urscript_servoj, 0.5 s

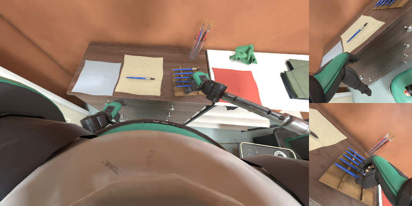R joints 33 59 -70 118 0 -49 72, 435 -153 200, 22 4 -97, 95 20 23, 18, tips 15 31 125, 24 63 126, 6 63 125, -10 40 66, -22 39 60. L joints -54 54 -12 142 -18 -52 65, 204 218 167, 0 0 -100, -100 0 0, 96, tips 15 12 123, 21 -106 124, 4 -106 125, -13 -107 122, -28 -104 102. Torso joints 355. Base. Head 9 66. Camera 72 9 719, 38 6 -92, 15 -99 0
servoj([0.5709, 1.0237, -1.2275, 2.0679, -0.0017, -0.8633, 1.2607]) # right
rq_move(208) # right
set_thumb([0.015, 0.031, 0.125]) # right
set_index([0.024, 0.063, 0.126]) # right
set_middle([0.006, 0.063, 0.125]) # right
set_ring([-0.010, 0.040, 0.066]) # right
set_little([-0.022, 0.039, 0.060]) # right
servoj([-0.9408, 0.9364, -0.2056, 2.4748, -0.3132, -0.9001, 1.1285]) # left
rq_move(0) # left
set_thumb([0.015, 0.012, 0.123]) # left
set_index([0.021, -0.106, 0.124]) # left
set_middle([0.004, -0.106, 0.125]) # left
set_ring([-0.013, -0.107, 0.122]) # left
set_little([-0.028, -0.104, 0.102]) # left
set_torso([0.355])
set_base([0.000, 0.000, 0.0000])
set_head([0.1503, 1.1483])

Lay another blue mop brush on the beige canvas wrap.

servoj([0.5578, 1.0062, -1.2298, 2.0318, -0.0111, -0.8386, 1.2675]) # right
set_little([-0.021, 0.039, 0.060]) # right
set_head([0.1475, 1.1474])
